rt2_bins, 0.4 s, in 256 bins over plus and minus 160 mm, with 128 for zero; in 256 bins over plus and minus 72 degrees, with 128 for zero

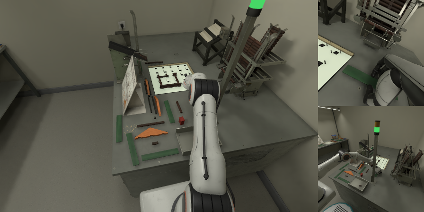R 783 -345 804, 20 0 -98, -1 -100 0, 16, tips 24 40 154, 25 91 157, 9 64 89, -14 60 80, -31 60 73. Base. Head -12 47. Camera 21 139 1642, 67 -14 -73, -21 -98 0

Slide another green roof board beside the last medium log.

0 125 163 128 128 128 128 253 128 128 128 128 128 128 128 128 128 127 129 127 128 128 128 128 128 128 128 128
